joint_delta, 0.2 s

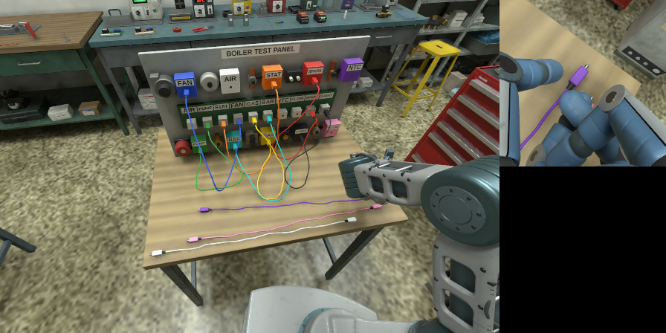R joints 84 -113 29 113 46 25 172, 503 -186 70, 36 -54 -76, -93 -28 -25, 5, tips 0 -39 158, -23 0 98, 0 -14 135, -1 0 151. Torso joints 589. Base. Head 9 50. Camera 17 176 698, 64 10 -76, 15 -99 0

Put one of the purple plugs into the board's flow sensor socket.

R560488565453483469496504t500499500i500500500m500504505r504500497 B500500500 E500500
